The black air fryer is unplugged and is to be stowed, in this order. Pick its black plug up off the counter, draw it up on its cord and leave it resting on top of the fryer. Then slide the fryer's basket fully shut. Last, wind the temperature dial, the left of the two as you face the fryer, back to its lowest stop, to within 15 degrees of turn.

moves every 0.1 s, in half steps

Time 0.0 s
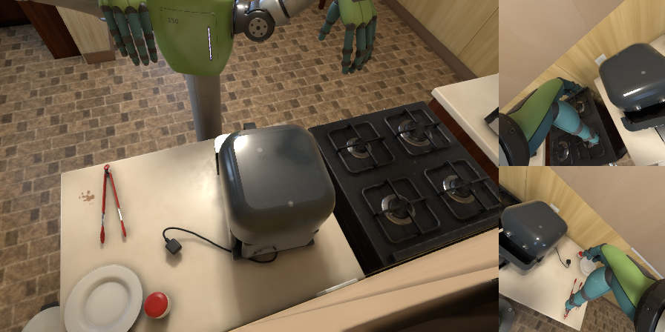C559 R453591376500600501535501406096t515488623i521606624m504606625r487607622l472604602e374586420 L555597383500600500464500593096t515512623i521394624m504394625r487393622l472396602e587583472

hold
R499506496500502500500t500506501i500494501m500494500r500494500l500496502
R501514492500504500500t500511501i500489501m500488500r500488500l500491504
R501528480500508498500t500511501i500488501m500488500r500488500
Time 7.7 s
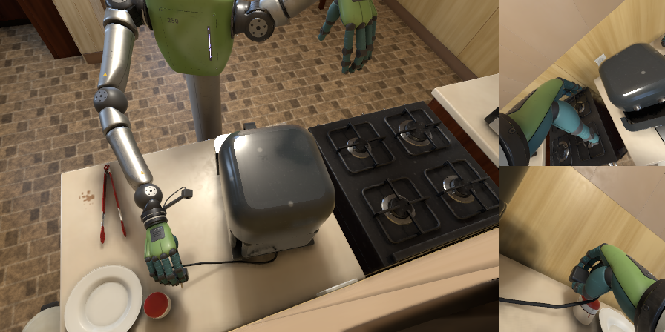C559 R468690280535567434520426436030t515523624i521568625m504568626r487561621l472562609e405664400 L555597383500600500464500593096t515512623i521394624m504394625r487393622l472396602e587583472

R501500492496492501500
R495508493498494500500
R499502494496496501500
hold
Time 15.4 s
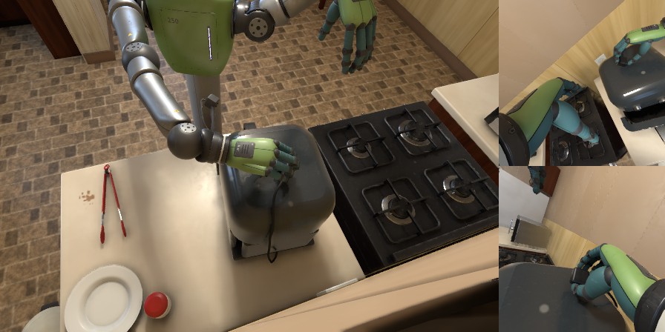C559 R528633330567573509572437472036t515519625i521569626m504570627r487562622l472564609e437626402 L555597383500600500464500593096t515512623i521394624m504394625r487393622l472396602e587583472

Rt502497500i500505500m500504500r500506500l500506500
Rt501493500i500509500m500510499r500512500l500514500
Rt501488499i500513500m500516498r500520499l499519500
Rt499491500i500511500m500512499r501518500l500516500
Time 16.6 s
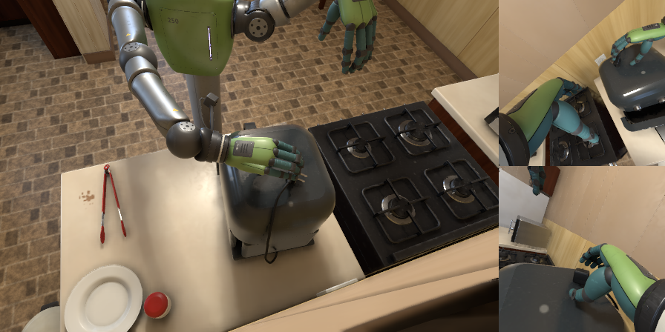C559 R527632330567573509572437471062t515508624i521585626m504586625r488586622l472588610e435626402 L555597383500600500464500593096t515512623i521394624m504394625r487393622l472396602e587583472

R496496501
R496496501
R496496501
R498496500
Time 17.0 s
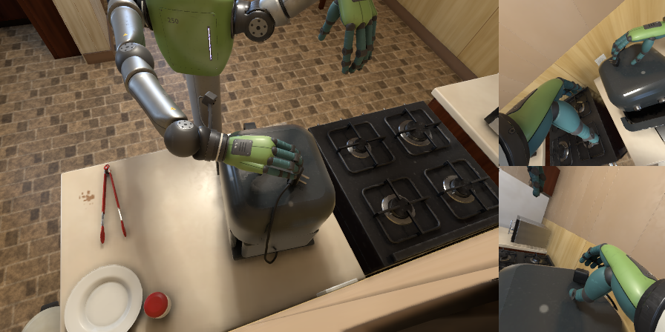C559 R526631331567573509572437471062t515508624i521585626m504586625r488586622l472588610e433625401 L555597383500600500464500593096t515512623i521394624m504394625r487393622l472396602e587583472

R498494500
hold
hold
hold
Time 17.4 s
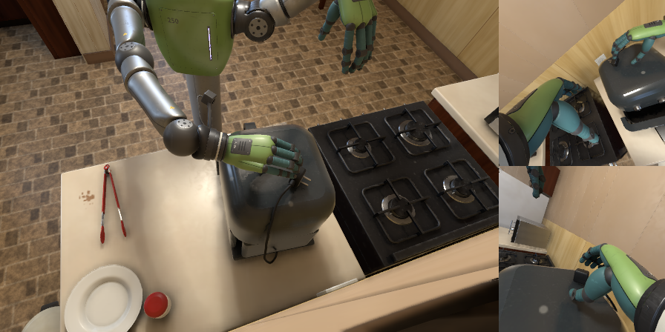C559 R526631331567573509572437471062t515508624i521585626m504586625r488586622l472588610e433625401 L555597383500600500464500593096t515512623i521394624m504394625r487393622l472396602e587583472

hold
hold
hold
hold
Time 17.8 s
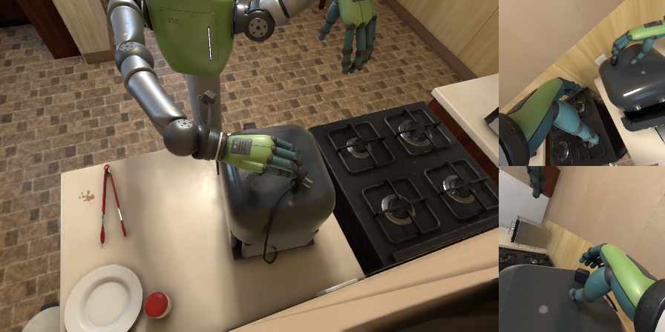C559 R526631331567573509572437471062t515508624i521585626m504586625r488586622l472588610e433625401 L555597383500600500464500593096t515512623i521394624m504394625r487393622l472396602e587583472

hold
hold
hold
hold
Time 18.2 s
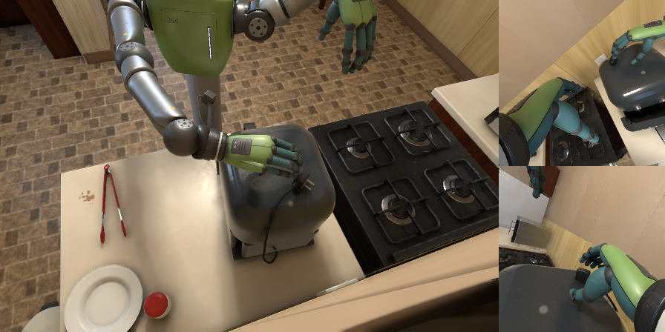C559 R526631331567573509572437471062t515508624i521585626m504586625r488586622l472588610e433625401 L555597383500600500464500593096t515512623i521394624m504394625r487393622l472396602e587583472

hold
hold
hold
hold
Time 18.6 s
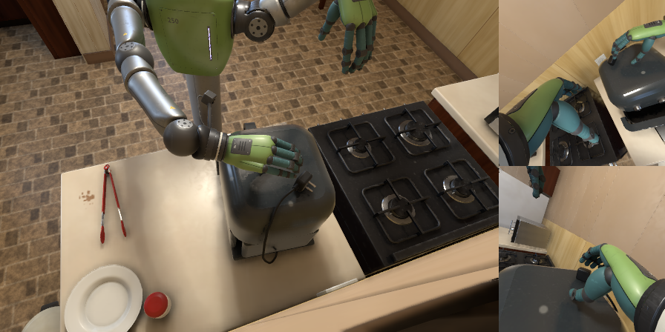C559 R526631331567573509572437471062t515508624i521585626m504586625r488586622l472588610e433625401 L555597383500600500464500593096t515512623i521394624m504394625r487393622l472396602e587583472

hold
hold
hold
hold
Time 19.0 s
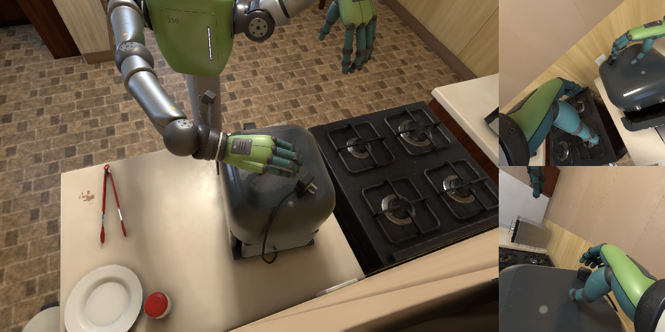C559 R526631331567573509572437471062t515508624i521585626m504586625r488586622l472588610e433625401 L555597383500600500464500593096t515512623i521394624m504394625r487393622l472396602e587583472

hold
hold
hold
hold
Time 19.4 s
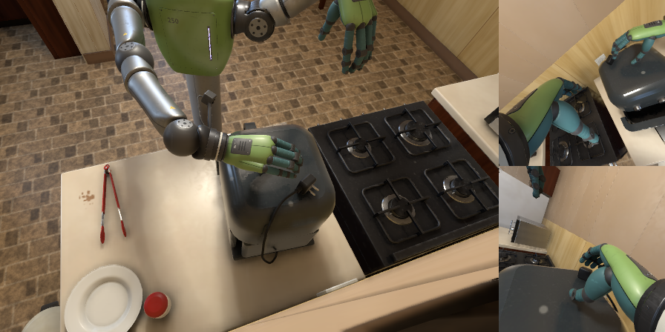C559 R526631331567573509572437471062t515508624i521585626m504586625r488586622l472588610e433625401 L555597383500600500464500593096t515512623i521394624m504394625r487393622l472396602e587583472

hold
hold
hold
hold
R498500500t500499500i500501500m500501500r500501500l500501500 L500500498r500501500
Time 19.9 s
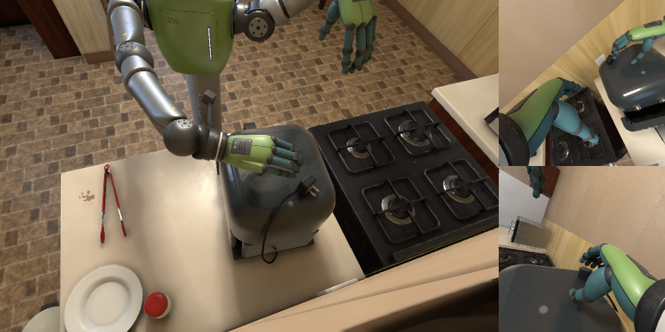C559 R526631331567573509572437471062t515508624i521585626m504586625r488586622l472588610e433625401 L555597383500600500464500593096t515512623i521394624m504394625r487393622l472396602e587583472

R488498498t500494500i500507500m500506500r500506500l500506498 L498504488500498500500t500494501i500506501m500506500r500506500l500504502
R471498494t500488500i500512500m500512500r500512500l500509496 L494510475498496502500t500489501i500511501m500512500r500512500l500509504
R446496490t500484499i500513500m500516500r500513500l500509496 L491518453497494505500t500491501i500512501m500512500r500512500
R429496486t500486498i500514498m500514500r500513500l499511495 L488526431497492507500t500494500i500505500m500505500r500505500l500504502
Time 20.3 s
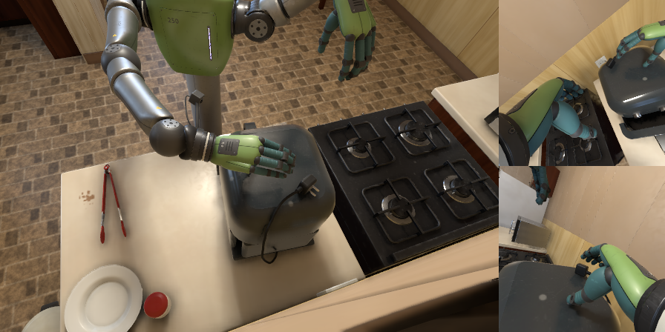C559 R518630329567573508572437471092t515493624i521599626m504601626r488600622l473595607e425625398 L554600375497600499461500592080t515502624i521407626m504406625r488406622l472404606e586582469

R417500482496500501500r500509500l499510495 L484532413495488507500t500499500i500499500r500504500l501503502
R417506482490498501500i500504499 L482536406493486507500t500484501i500507501m500504500r500502500
R427518486480494503500 L482536404493488509500t500498500i500502500m500502500
R442536488470494504500 L484538401495488509500t500488500i500505500m500503500
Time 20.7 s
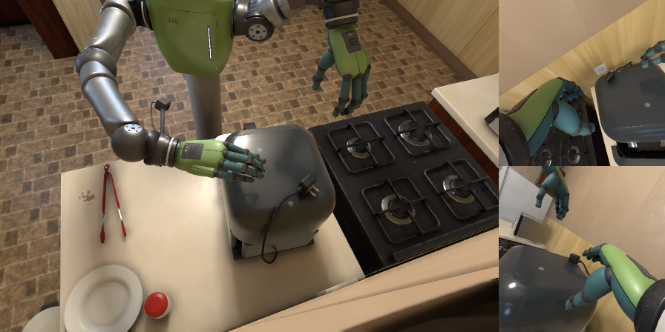C559 R501633326566575502574436480096t515488623i521606624m504606626r488607622l472602604e409627396 L550608355491600495452500588069t515494625i521410626m504408625r488408622l473406608e579577456

R460556490473494506500 L484538401495486509500t500505499i500498499m500501500
R477562493479496505500 L480536404493486509500e475510423
R494552499486498502500 L482536406493488507500e484528415
R502536500 L484540405493488507500e480532418
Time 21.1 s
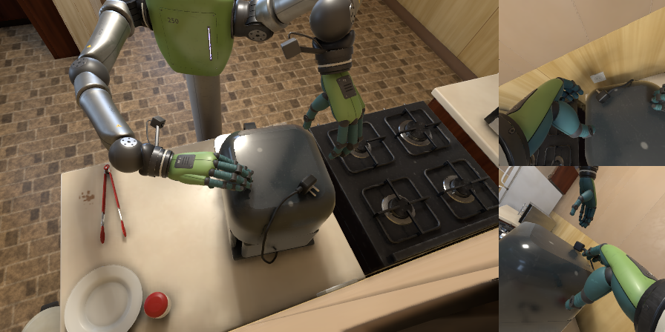C559 R497645324564576493576436491096t515488623i521606624m504606626r488607622l472602603e402634396 L546616333486599491443500582073t515497624i521409625m504409625r488408622l473407608e573578439

R502518500 L485548409493488509500e481538422
L488558419495490509500e480536432
L496568442497492505500e487530453
L499572462
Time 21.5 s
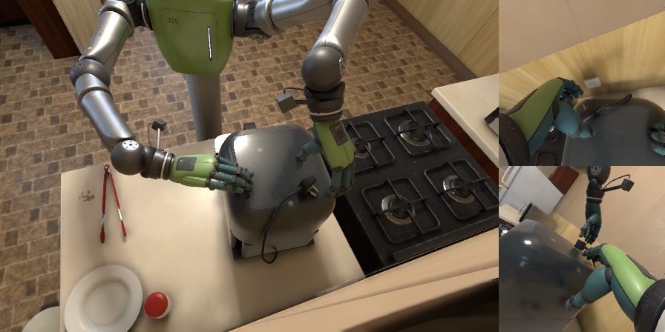C559 R497646324564576493576436491096t515488623i521606624m504606626r488607622l472603603e402636396 L544629318483598487438499578073t515497624i521409625m504409625r488408622l473407608e568586424

L501554482
L503536492498500500500
L502516498
hold
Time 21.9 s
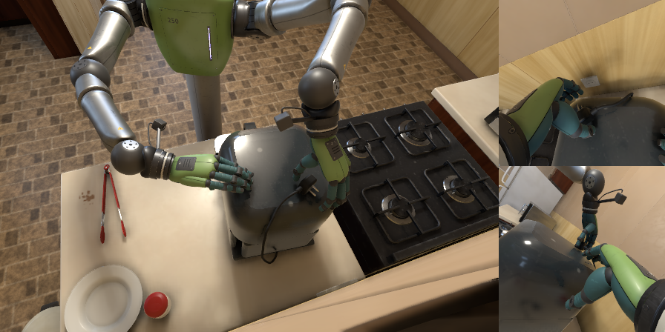C559 R497646324564576493576436491096t515488623i521606624m504606626r488607622l472603603e402636396 L544636316483597486438500578073t515497624i521409625m504409625r488408622l473407608e569589421

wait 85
Lt500495500i500505500m500504500r500504500l500504501
R500502500 L499498504500498500500t500494500i500506500m500505500r500505500
R500504500 L497498507500496500500t500494500i500506500m500505500r500505500l500504501
R500504500 L495496509500496502500t500495500i500506500m500505500r500505500l500507501
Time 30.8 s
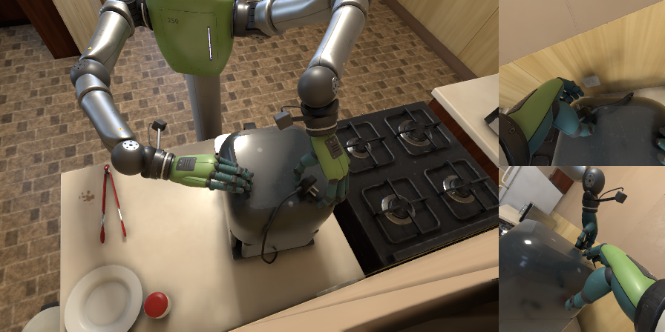C559 R497647324564576493576436491096t515488623i521606624m504606626r488607622l472603603e402636396 L544635317483597486436500577063t515492624i521414625m504414625r488413622l473411609e569588422

R500504500 L495498509t500495500i500505500m500505500r500505500
R500506500 L497498508502496500500t500495500i500505500m500505500r500505500
R500506500 L497498508502496500500t500496500i500505500m500505500r500505500l500503500
R500504500 L495496509t500496500i500505500m500505500r500505500l500503500
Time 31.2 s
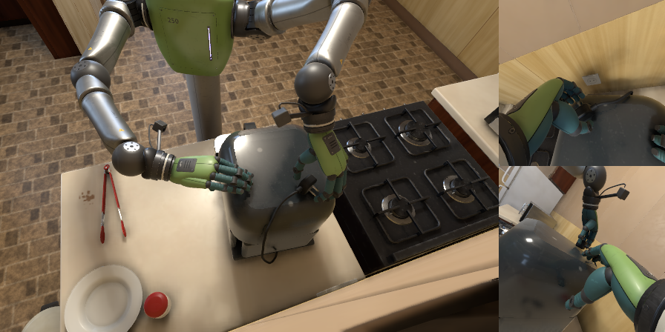C559 R497648324564576493576436491096t515488623i521606624m504606626r488607622l472603603e402636396 L543635318482597486434499576051t515486624i521421625m504420625r488419622l473418610e568587423

R500504500 L497496508500498500500t500496500i500505500m500505500r500505500l500503500
R500504500 L499498506500496500500t500496500i500505500m500505500r500505500l500503500e506506499
R500504498 Lt500496500i500505500m500505500r500505500e508512497
R500504500 L500500502t500496500i500505500m500505500r500505500l500503500
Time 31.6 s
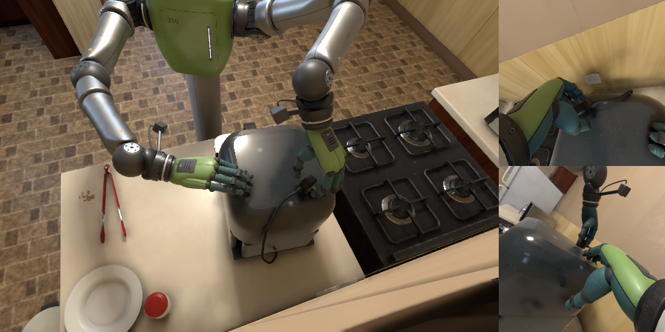C559 R497649324564576493576436491096t515488623i521606624m504606626r488607622l472603603e402637396 L542634320483597486433499574040t515482624i521427625m504426625r488425622l473422610e570588423

R500504502 Lt500496500i500505500m500505500r500505500l500503500
R500504500 L498500500t500496500i500505500m500505500r500505500
R500506500 Lt500496500i500505500m500505500r500505500l500503500
R500508500 Lt500496500i500505500m500505500r500505500l500503500
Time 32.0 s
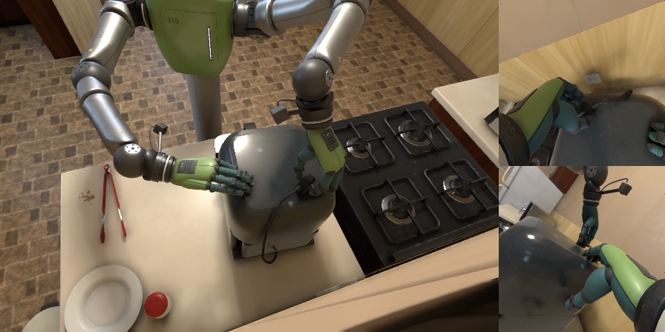C559 R497650324564576493576436491096t515488623i521606624m504606626r488607622l472603603e401638396 L542634320483597486433499574029t515477624i521434625m504433626r488432622l473425610e570588423

R500508500 Lt500496500i500505500m500505500r500505500l500503500
R500508500 Lt500496500i500505500m500506500r500505500l500503500
Lt500499500i500505500m500506500r500505500l500504500
R500508500 Lt500501500i500501500m500506500r500505500l500505500
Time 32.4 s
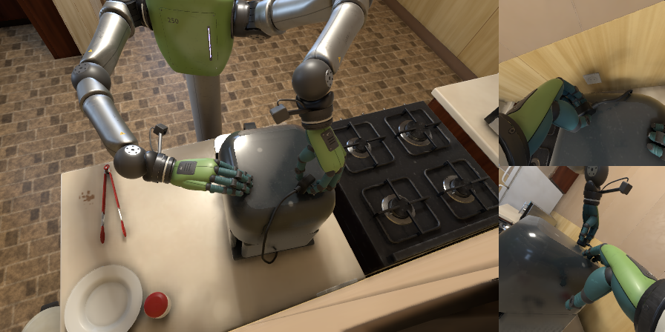C559 R497651324564576493576435491096t515488623i521607624m504608625r488607622l472603603e401638396 L542634320483597486433499574021t515475625i521438626m504439626r488438622l473429610e570588423

L500500500t500492499i500504499m500502499r500506500l500508500
R502506500m501497500 Lt501478494i499509497m500503498l500511500
Ri500498501 Lt503468488i499514494m500506496
Ri500497501m500496501 Lt503468488i499516494m500508496
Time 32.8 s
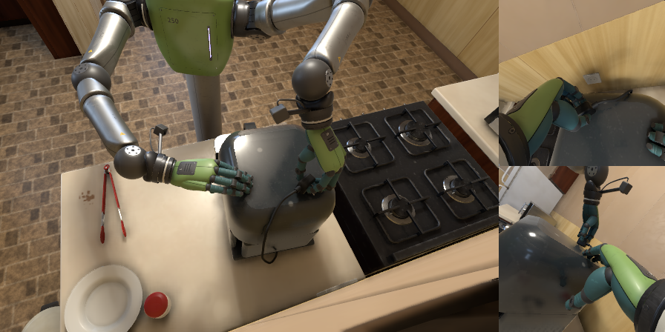C559 R497651324565576492575435491096t515488623i521607624m504608624r488607622l472603603e401639396 L542634320483597486433499574018t516472624i521438626m504438626r488443622l472441610e570588423

Rm500496501 Li499519492m501511495r500503499l500503499
Ri500497501 Li499521492m501512495
Rm500496501
Ri500496501m500495501 Lr500501500
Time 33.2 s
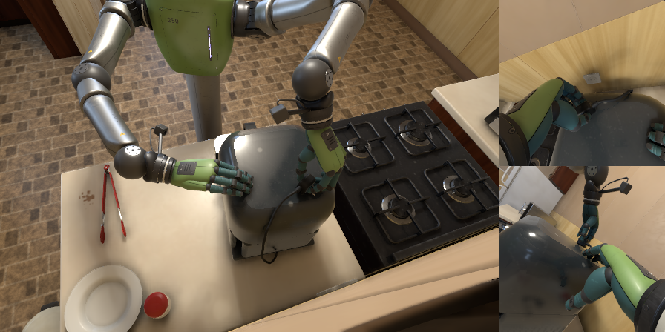C559 R497651324565576492575435491096t515488623i521607624m504608625r488607622l472603603e401639396 L542634320483597486433499574018t516471624i521438626m504439626r487445621l472444609e570588423

hold
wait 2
Rm500495502
Ri500496502
hold
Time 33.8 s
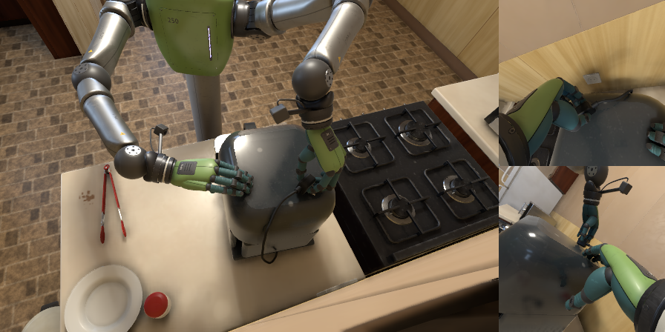C559 R497651324565576492575435491096t515488623i521607624m504607625r488607622l472603603e401639396 L542634320483597486433499574018t516471624i521438626m504439626r487445622l472444609e570588423

Rm500494501
hold
hold
Ri499496501
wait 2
Ri500496501
